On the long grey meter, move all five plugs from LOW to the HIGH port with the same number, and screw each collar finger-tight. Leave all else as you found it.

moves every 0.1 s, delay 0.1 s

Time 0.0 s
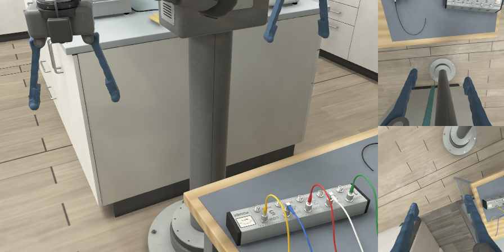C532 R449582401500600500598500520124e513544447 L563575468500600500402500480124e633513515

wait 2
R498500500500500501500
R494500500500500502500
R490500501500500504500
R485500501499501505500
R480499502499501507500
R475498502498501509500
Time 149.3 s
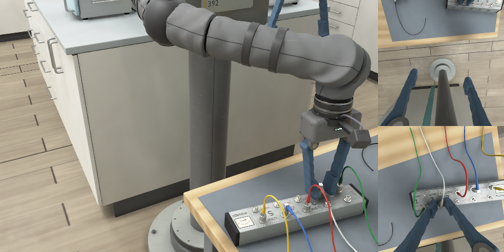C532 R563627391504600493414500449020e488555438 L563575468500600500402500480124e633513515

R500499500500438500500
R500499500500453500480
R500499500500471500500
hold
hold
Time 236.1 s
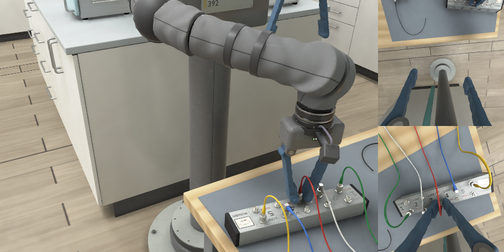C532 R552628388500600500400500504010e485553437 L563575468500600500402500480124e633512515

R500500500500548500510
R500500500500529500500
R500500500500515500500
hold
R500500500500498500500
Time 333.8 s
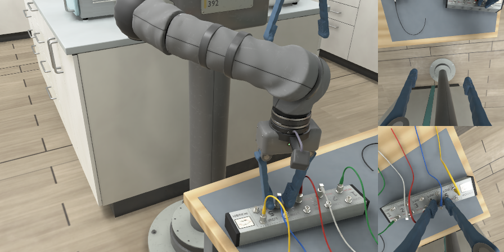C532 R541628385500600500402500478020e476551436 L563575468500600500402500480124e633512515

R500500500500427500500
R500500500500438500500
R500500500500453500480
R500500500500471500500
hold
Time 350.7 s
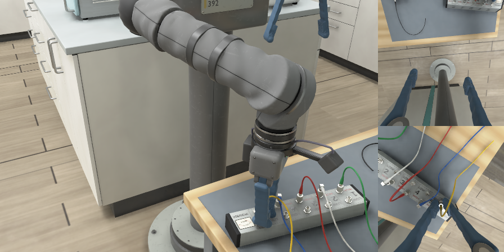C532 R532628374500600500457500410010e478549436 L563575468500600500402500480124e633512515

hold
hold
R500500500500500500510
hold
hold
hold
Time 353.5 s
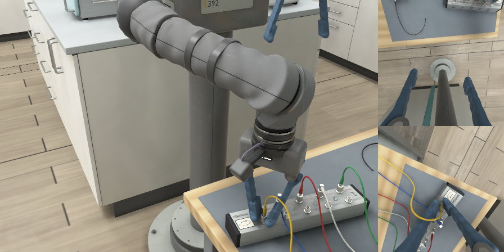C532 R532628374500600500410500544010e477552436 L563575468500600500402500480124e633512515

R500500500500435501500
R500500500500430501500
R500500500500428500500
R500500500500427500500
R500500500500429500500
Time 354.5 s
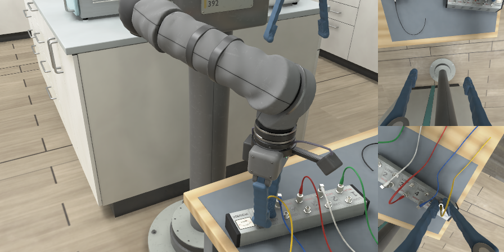C532 R532628374500600500454500411011e478549436 L563575468500600500402500480124e633512515

R500499500500502500500
R500500500500519500500
R500500500500538500500
R500500500500555500500
R500500500500565500500
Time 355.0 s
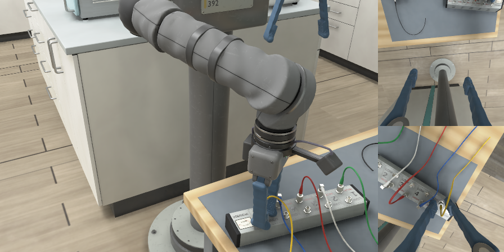C532 R532628374500600500439500421020e478549436 L563575468500600500402500480124e633512515

R500500500500570500500
R500500500500572500500
R500500500500573500500
R499500500500571500500
R499500500500561500500
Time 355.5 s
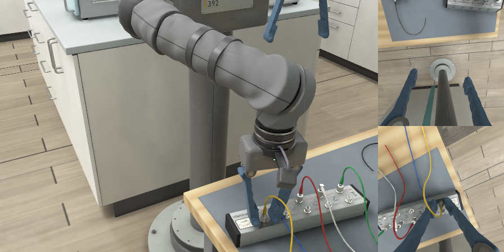C532 R532628374500600500400500503020e477551436 L563575468500600500402500480124e633512515

R500500500500546500480
R500500500500528500500
R500500500500514500500
hold
hold
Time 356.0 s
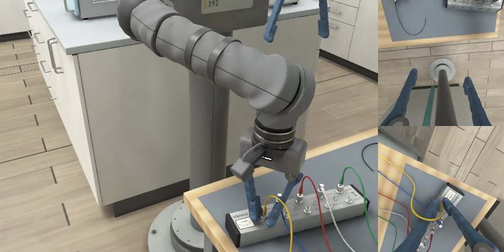C532 R532628374500600500414500551011e477551436 L563575468500600500402500480124e633512515

hold
R500500500500497500500
R500500500500482500500
R500500500500463500500
R500500500500445501500
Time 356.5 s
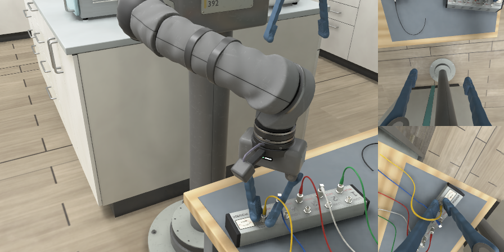C532 R532628374500600500410500544010e477551436 L563575468500600500402500480124e633512515

R500500500500434501500
R500500500500430500500
R500500500500428500500
R500500500500427500500
R500500500500429500500
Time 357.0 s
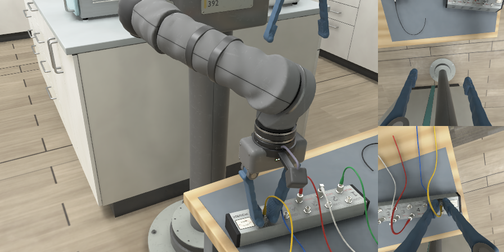C532 R532628374500600500413500450010e478549436 L563575468500600500402500480124e633512515

R500500500500440500500
R500500500500454500510
R500500500500472500500
R499500500500485500500
hold
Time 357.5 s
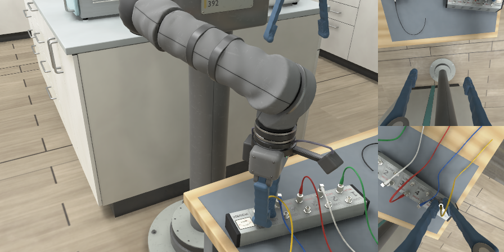C532 R532628374500600500456500410010e478549436 L563575468500600500402500480124e633512515

hold
hold
R501500500500503500500
R500500500500519500500
R500500500500538500500
R500500500500555500500
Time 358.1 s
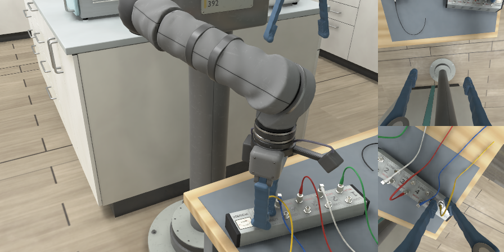C532 R532627374500600500451500413020e478549436 L563575468500600500402500480124e633512515

R500500500500565500500e498507500
R500500500500570500500
R500500500500573500500
R500500500500573500500
R500500500500571500500
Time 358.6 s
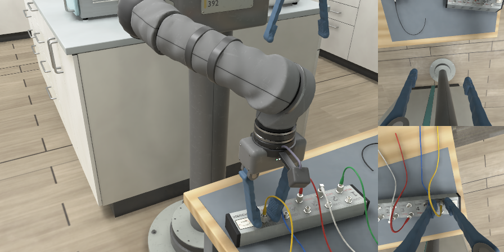C532 R532627374500600500401500483020e477551436 L563575468500600500402500480124e633512515

R500500500500560500500
R500500500500546500480
R500500500500528500500
hold
R500500500500506500500
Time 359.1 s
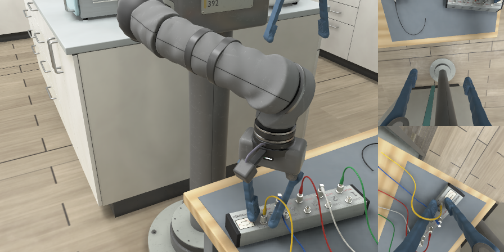C532 R532628374500600500412500547019e477552436 L563575468500600500402500480124e633512515

hold
hold
R500500500500497500500
R500500500500481500500
R500500500500462500500
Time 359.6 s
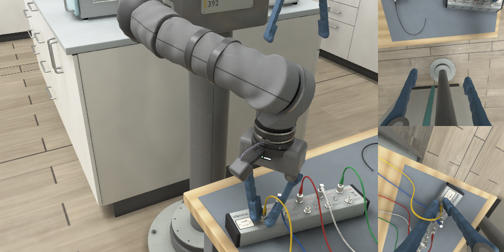C532 R532628374500600500414500552010e477552436 L563575468500600500402500480124e633512515

R500500500500445500500
R500500500500435500500
R500500500500430500500
R500500500500428500500
R500500500500427500500
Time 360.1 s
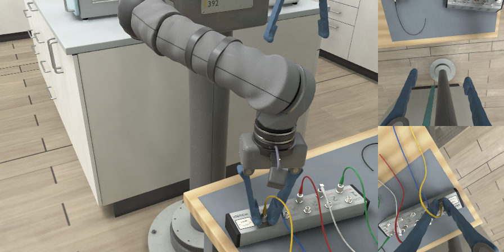C532 R532628374500600500403500477010e478550436 L563575468500600500402500480124e633512515

R500500500500429500500
R500500500500440500500
R500500500500454500500
R500500500500471500500
hold
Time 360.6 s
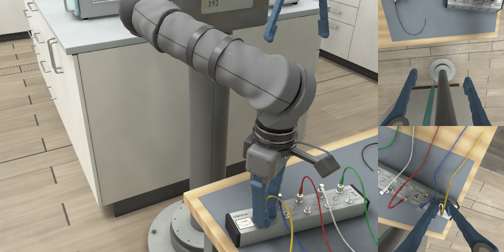C532 R532628374500600500451500413010e478549436 L563575468500600500402500480124e633512515

hold
hold
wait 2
R500500500500500500510
hold
hold
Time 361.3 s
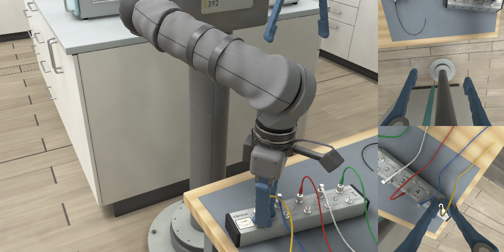C532 R532628374500600500458500409010e478549436 L563575468500600500402500480124e633512515

hold
hold
hold
R500500500500510500500
R500500500500528500500
R500500500500547500500
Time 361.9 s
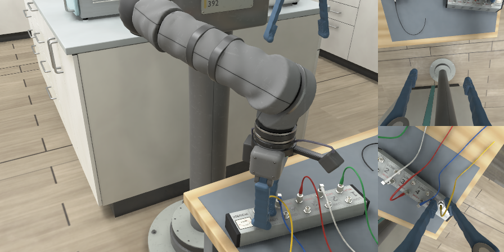C532 R532627374500600500455500411020e478549436 L563575468500600500402500480124e633512515

R500500500500561500500
R500500500500569500500
R499500500500572500500
R499500500500573500500
R500500500500573500500
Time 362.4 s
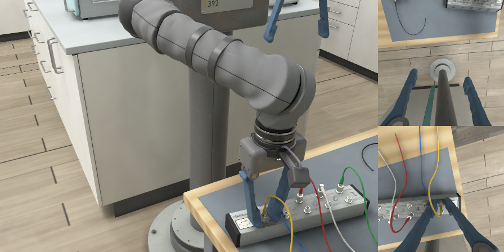C532 R532627374500600500404500474020e478550436 L563575468500600500402500480124e633512515

R500500500500566500500
R500500500500554500500
R500500500500537500480
hold
R500500500500509500500
